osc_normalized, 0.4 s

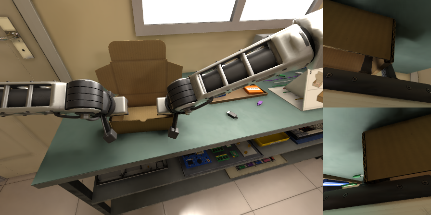R 481 10 803, 59 13 -80, -21 98 0, 9. L 438 201 819, 61 10 -78, -20 98 -3, 20. Base. Head 6 41. Camera 123 8 1134, 75 8 -66, 10 -99 0

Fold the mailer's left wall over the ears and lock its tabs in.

[0.000, 0.000, 0.000, 0.000, 0.000, 0.000, 1.00, -0.001, -0.002, 0.006, 0.009, -0.003, 0.000, 0.83, 0.000, 0.000, 0.000, 0.000, 0.000]
